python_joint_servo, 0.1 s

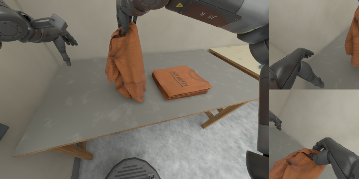R joints 131 28 -85 102 -117 76 -111, 557 -21 365, 44 9 -89, 88 17 45, 0, tips 17 46 122, 21 63 125, 4 60 125, -13 55 120, -28 58 109. L joints 103 49 -60 109 57 -86 51, 574 208 286, 33 -2 -94, -94 5 -33, 96, tips 15 12 123, 21 -106 124, 4 -106 125, -13 -107 122, -28 -104 102. Torso joints 187. Base. Head -8 38. Camera 158 -10 468, 67 -10 -73, -13 -99 2
right.servo_j([2.283, 0.482, -1.481, 1.778, -2.034, 1.333, -1.942])
right.gripper.move(0.000)
right.move_thumb(0.017, 0.046, 0.122)
right.move_index(0.021, 0.063, 0.125)
right.move_middle(0.004, 0.060, 0.125)
right.move_ring(-0.013, 0.055, 0.120)
right.move_little(-0.028, 0.058, 0.109)
left.servo_j([1.795, 0.854, -1.052, 1.911, 0.994, -1.507, 0.882])
left.gripper.move(0.096)
left.move_thumb(0.015, 0.012, 0.123)
left.move_index(0.021, -0.106, 0.124)
left.move_middle(0.004, -0.106, 0.125)
left.move_ring(-0.013, -0.107, 0.122)
left.move_little(-0.028, -0.104, 0.102)
torso.move(0.187)
base.move(0.000, 0.000, 0.000)
head.move(-0.132, 0.664)

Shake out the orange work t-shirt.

right.servo_j([2.308, 0.516, -1.450, 1.743, -2.050, 1.275, -2.021])
right.move_thumb(0.018, 0.065, 0.111)
right.move_index(0.020, 0.047, 0.119)
right.move_middle(0.004, 0.052, 0.122)
right.move_ring(-0.012, 0.055, 0.120)
left.servo_j([1.803, 0.796, -1.092, 1.886, 0.878, -1.567, 0.983])
